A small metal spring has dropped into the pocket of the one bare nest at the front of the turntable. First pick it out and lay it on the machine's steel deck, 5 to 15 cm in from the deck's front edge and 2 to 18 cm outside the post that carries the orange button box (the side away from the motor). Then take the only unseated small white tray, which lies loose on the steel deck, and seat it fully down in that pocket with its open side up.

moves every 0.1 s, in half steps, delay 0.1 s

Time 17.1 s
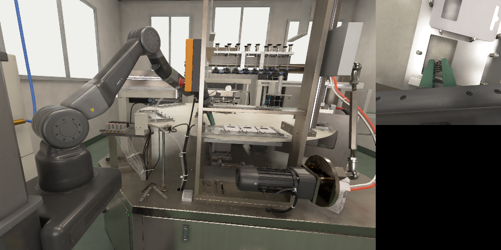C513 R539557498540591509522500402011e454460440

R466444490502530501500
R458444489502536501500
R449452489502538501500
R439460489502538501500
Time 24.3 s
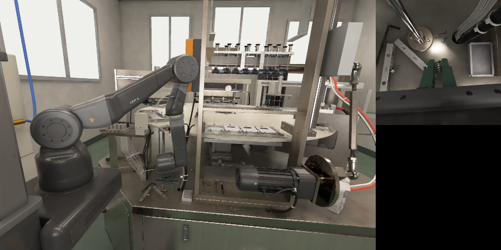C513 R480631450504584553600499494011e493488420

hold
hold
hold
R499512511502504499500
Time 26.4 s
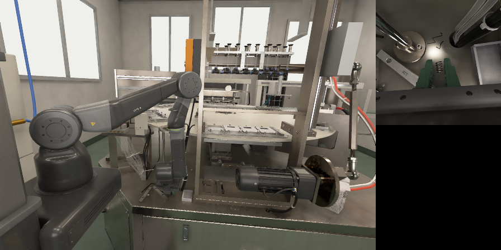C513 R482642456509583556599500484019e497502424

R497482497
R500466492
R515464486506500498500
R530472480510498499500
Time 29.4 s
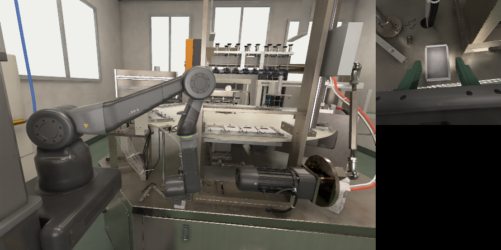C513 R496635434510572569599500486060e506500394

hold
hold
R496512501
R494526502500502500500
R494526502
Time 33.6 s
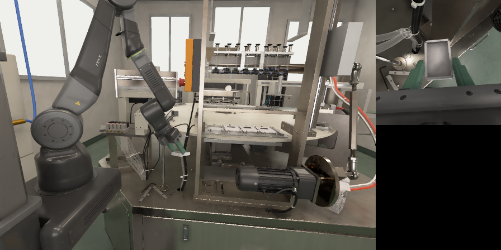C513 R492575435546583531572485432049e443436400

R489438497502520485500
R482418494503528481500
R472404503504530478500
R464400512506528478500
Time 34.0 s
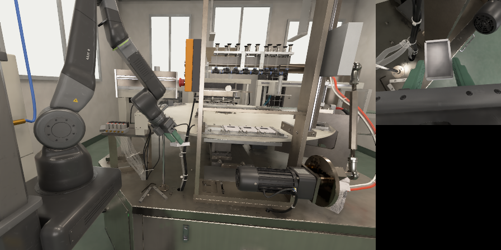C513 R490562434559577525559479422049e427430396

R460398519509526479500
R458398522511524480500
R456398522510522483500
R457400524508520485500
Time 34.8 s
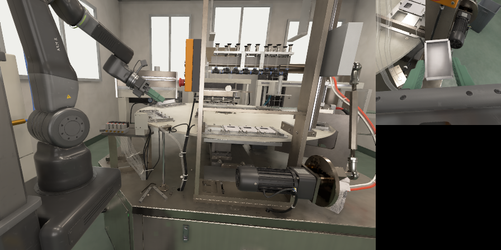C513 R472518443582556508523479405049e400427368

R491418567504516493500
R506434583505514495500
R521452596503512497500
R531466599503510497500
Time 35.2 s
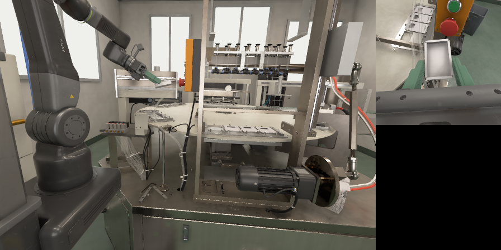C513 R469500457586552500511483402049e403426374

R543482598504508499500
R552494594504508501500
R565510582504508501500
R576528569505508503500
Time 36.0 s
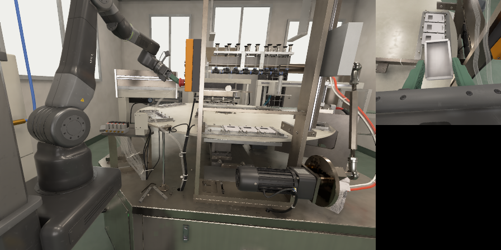C513 R496503491583555491497488401049e420433414

R589564514506504507500
R584568511506504509500
R581570509506504509500
R579574508506504509500
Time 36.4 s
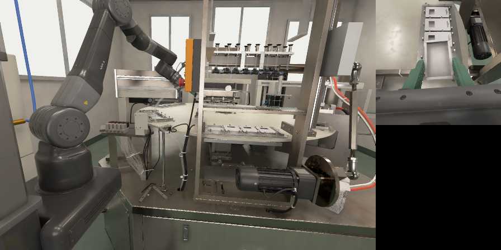C513 R515518495579560490494492401049e433440424

R574580505508502508500
R566584505508502508500
R553586506507502511500
R541586506507500511500
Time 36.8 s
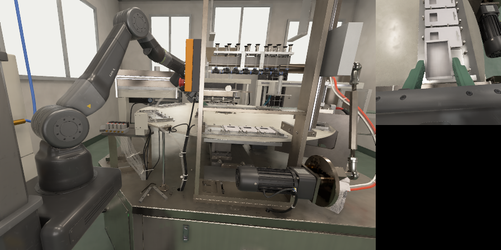C513 R532536497575566491491497400049e446450432

R526570503506500509500
R515548500506500507500
R504524501
hold
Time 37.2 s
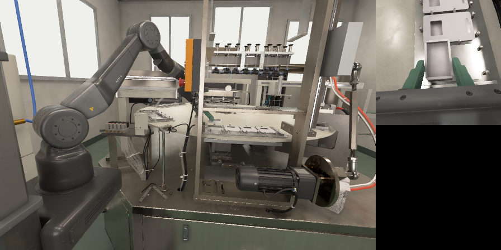C513 R539552498570572494491500400049e455458436

hold
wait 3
R497496497
hold
R497496497
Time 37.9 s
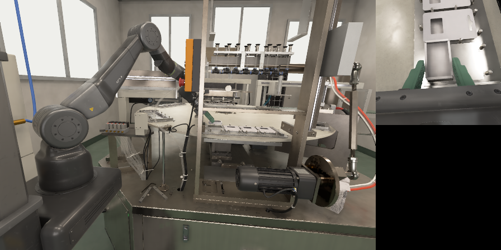C513 R539553498569572494491501400049e455458436

hold
hold
R499510498
R499520498
R499520498
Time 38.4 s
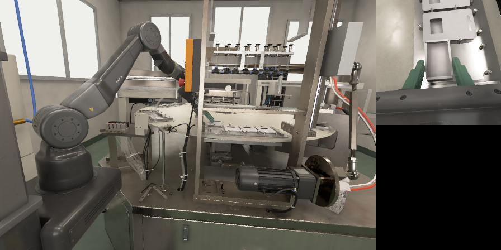C513 R539553498569572494491501400049e455458436

R498512499
R497510497
R498510499
R498508499
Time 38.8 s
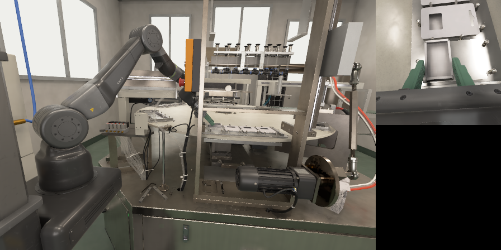C513 R539557498569572494491501400049e456460437

R498506499
R497504497
hold
hold
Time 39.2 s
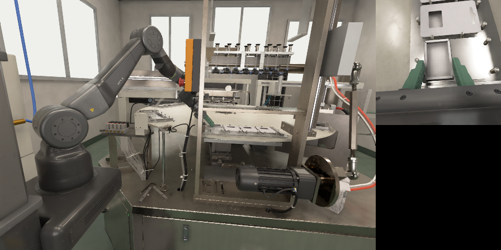C513 R539559498570571494491501400049e457461438

R497502497500500500508
hold
hold
R497502497501500502500
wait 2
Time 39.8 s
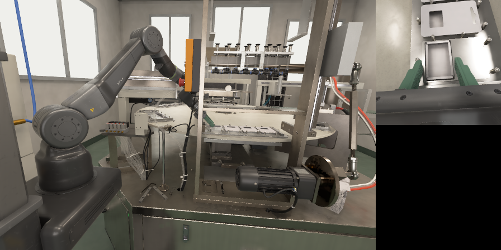C513 R539559499570572494491500400056e457461438

hold
hold
R497484497
R493466498500500500500
R482446496499498498500
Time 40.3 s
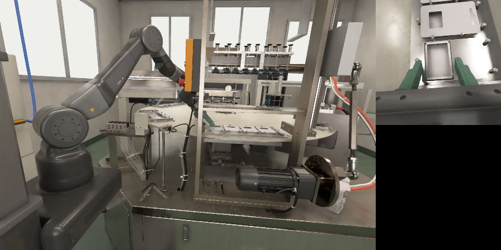C513 R539557498569572494491500400057e456460437

R466440497499496498500
R450428499501494496500
R438422500500492494500
R431422498500492494500
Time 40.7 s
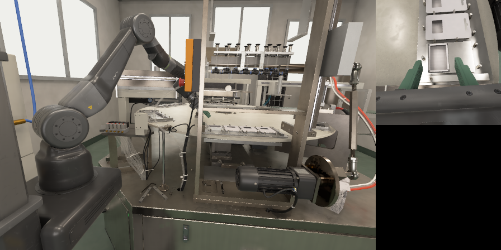C513 R531543498571570497495500400057e449452433

R429426496498492494500
R425428497498492494500
R423432498499492496500
R425436497501492496500
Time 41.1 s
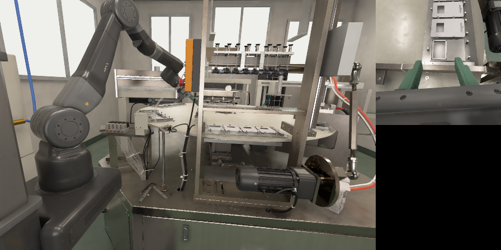C513 R515527498575567501502500400057e437442425

R431444498501492496500
R448458497499494496500
R464472497499496498500
R482486496
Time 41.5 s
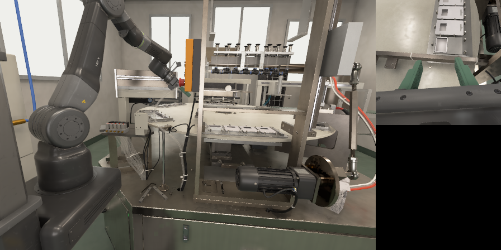C513 R502516498576564505507500400057e427436417

hold
R499498498
hold
hold
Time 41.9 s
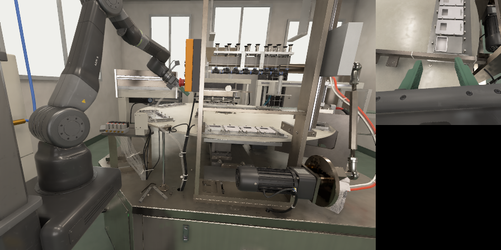C513 R501515498576564505507500400057e425435416

hold
hold
hold
hold
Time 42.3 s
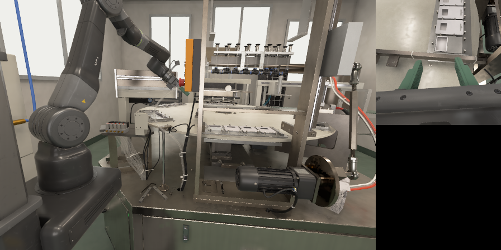C513 R501515498576565505507500400057e425435416

hold
hold
hold
hold
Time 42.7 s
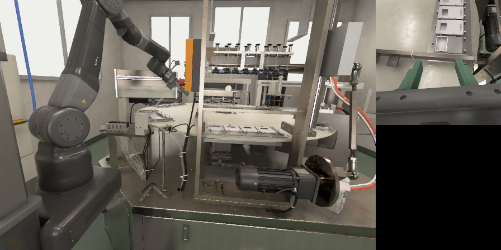C513 R501515498576565505507500400057e425435416

done
